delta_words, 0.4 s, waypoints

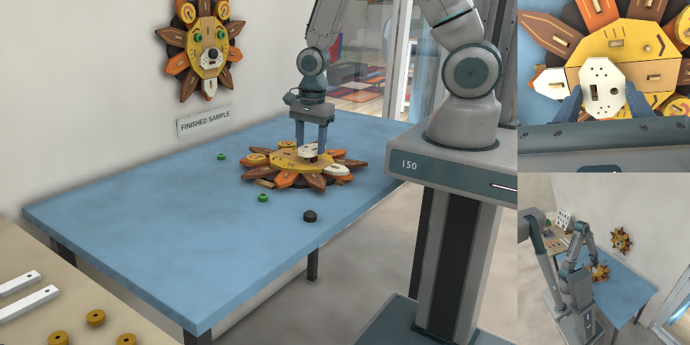R 133 409 1132, 0 100 0, -76 0 65, 57. Base. Camera 1302, 0 39 92, 100 1 0

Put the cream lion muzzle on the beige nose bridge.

R left 1 down 10 away 2 close 10 B500500499
